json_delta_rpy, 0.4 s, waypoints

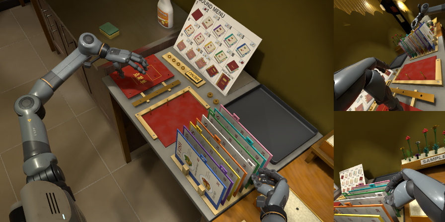R 647 -128 225, 8 86 -51, 100 -7 3, 8, tips 17 35 124, 25 59 124, 6 59 124, -14 60 121. L 535 530 145, 37 -32 -87, -65 58 -49, 96, tips 17 13 122, 29 -106 123, 6 -107 125, -18 -107 121. Base. Camera 222 -327 1042, 30 53 -79, 87 -49 -1

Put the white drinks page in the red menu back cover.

{"right": {"position": {"x": 13.8, "y": -4.6, "z": -26.1}, "rotation": {"roll": 10.5, "pitch": -0.7, "yaw": -0.4}, "thumb": {"thumb_x": 0.0, "thumb_y": -0.4, "thumb_z": 0.1}, "index": {"index_x": -0.1, "index_y": 0.6, "index_z": 0.3}, "middle": {"middle_x": 0.0, "middle_y": 0.7, "middle_z": 0.2}, "ring": {"ring_x": 0.4, "ring_y": 0.5, "ring_z": 0.0}}, "left": {"position": {"x": 0.2, "y": 0.0, "z": -0.1}, "thumb": {"thumb_x": -0.1, "thumb_y": 0.0, "thumb_z": 0.0}}}
